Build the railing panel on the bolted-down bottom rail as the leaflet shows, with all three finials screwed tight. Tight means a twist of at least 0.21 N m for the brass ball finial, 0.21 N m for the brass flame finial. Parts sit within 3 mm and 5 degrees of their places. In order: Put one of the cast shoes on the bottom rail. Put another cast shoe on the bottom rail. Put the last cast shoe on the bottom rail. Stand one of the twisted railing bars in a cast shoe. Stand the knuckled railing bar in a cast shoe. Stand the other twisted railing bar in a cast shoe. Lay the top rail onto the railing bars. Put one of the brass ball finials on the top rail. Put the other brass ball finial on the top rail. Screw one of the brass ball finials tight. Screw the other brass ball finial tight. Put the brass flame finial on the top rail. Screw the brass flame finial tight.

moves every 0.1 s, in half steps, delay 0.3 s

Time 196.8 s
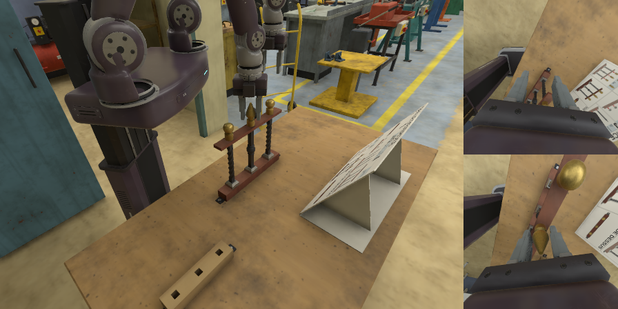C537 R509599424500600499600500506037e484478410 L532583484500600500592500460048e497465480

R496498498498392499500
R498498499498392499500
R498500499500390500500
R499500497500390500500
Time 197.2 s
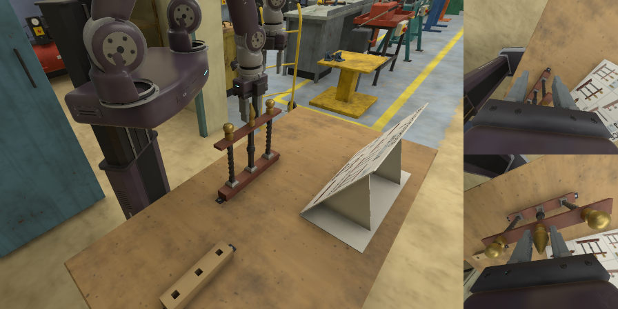C537 R509599424500600500563500578037e484477410 L532583484500600500592500460048e497465480

R497498496498392499500
R496498498498392499500
R496498498498392499500
R498498499498392499500
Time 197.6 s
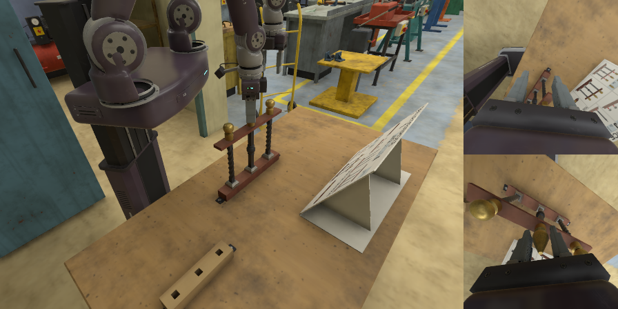C537 R509599424500600500484500599037e484477410 L532583484500600500592500460048e497465480

R498498499497392501500
R498500499499390502500
R498500499500392500500
R496498498501392498500
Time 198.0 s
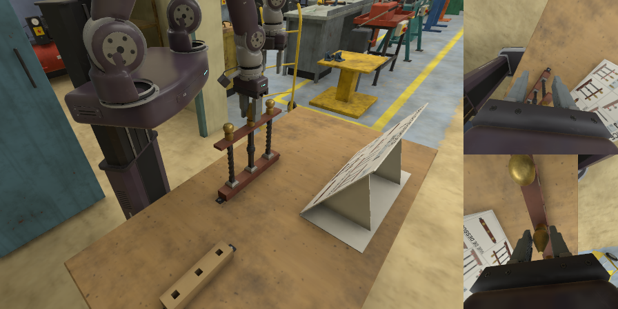C537 R509599424500600500417501555037e484477410 L532583484500600500592500460048e497465480

R496498498498390499500
R498498499498392499500
R498498499500392500500
R499498497500392500500
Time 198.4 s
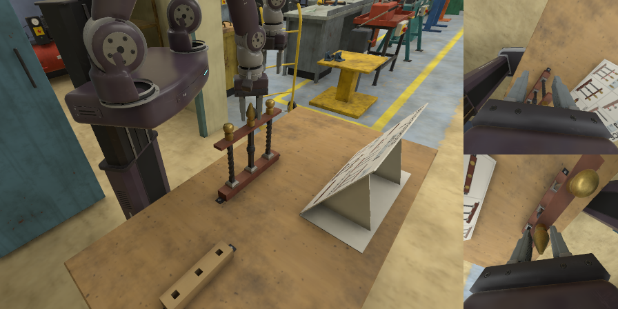C537 R509599424500600500403500475037e484478410 L532583484500600500592500460048e497465480

R497498496498392499500
R496498498498390499500
R498498499500390500500
R498500499500400500500
